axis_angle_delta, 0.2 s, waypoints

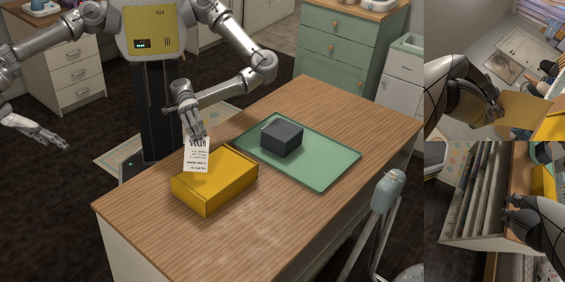R 663 -440 983, 32 -11 -94, -19 96 -18, 39, tips 30 105 101, 28 155 105, 5 165 110, -19 157 105. L 736 90 1029, 79 26 -56, -61 20 -77, 0, tips 18 -46 134, 24 -60 134, 6 -57 135, -11 -56 131. Base. Camera 1762 -40 1822, -78 14 -62, 18 98 -1

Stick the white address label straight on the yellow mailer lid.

right position: 0.1 -0.1 -0.1; rotation: -0.20 0.97 -0.16 0.1; gripper: 4.0; thumb: 0.0 0.0 0.0; index: 0.0 0.0 0.0; middle: 0.0 0.1 0.1; ring: 0.0 -0.1 0.0
left position: 0.1 -0.1 0.0; rotation: -0.33 0.85 0.41 0.3; thumb: -0.4 -0.6 -0.2; index: 0.0 0.3 -0.1; middle: 0.0 0.3 -0.2; ring: 0.0 -0.1 0.0
base: -0.6 3.0 -4.7
